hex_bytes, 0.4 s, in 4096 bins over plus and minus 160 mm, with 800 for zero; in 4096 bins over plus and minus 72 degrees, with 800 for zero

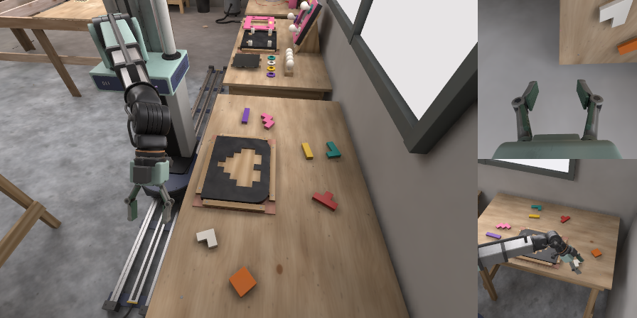R -210 485 256, -6 75 -66, 100 0 -9, 69. Camera 642, 0 74 67, 100 0 0

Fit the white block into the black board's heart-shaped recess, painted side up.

AC7BAD96F6F988668A480
